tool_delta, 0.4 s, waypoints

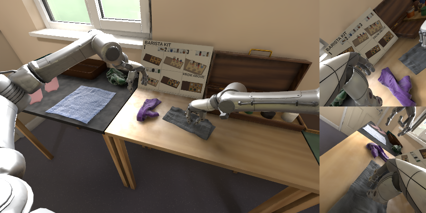R 162 520 475, -6 100 3, -88 -7 47, 5, tips 17 40 134, 26 61 135, 6 61 135, -11 44 71. L -102 383 573, 0 100 0, -57 0 -82, 69, tips 12 -8 134, 25 -94 136, 7 -93 136, -11 -43 72. Base. Head 17 41. Camera 548, 0 66 75, 100 0 0

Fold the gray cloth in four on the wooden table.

R499503499501500502511t499493501i499506500m500507500r500500500 L500499500501500500499t500500500i500500500m500500500r500500499 B500500500
